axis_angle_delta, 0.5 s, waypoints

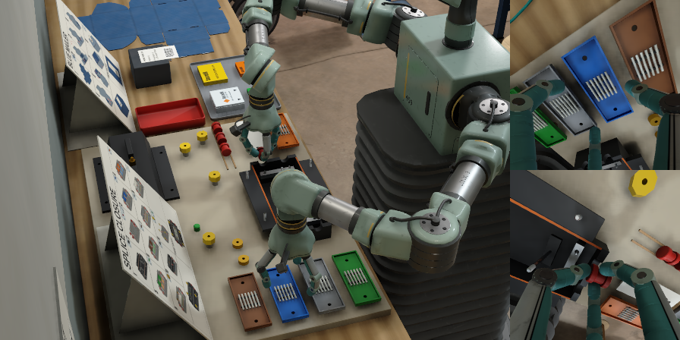R 449 -131 88, 1 0 -100, -1 -100 0, 17, tips 0 -15 144, 15 7 145, -16 8 145. L 502 286 78, 0 0 -100, 100 0 0, 90, tips 0 53 147, 46 -26 146, -46 -26 146. Base. Camera 851 1388 1291, -19 -76 -62, -96 26 -2

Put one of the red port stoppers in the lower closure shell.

right position: 0.0 0.5 -0.6; rotation: -0.94 0.08 -0.32 3.1; gripper: 0.2; thumb: 0.0 -0.1 0.0; index: -0.3 0.0 -0.1; middle: 0.3 0.0 -0.1
left position: 0.0 0.0 0.0; gripper: 9.0; thumb: 0.0 0.0 0.0; index: 0.0 0.0 0.0; middle: 0.0 0.0 0.0
base: 0.0 0.0 0.0
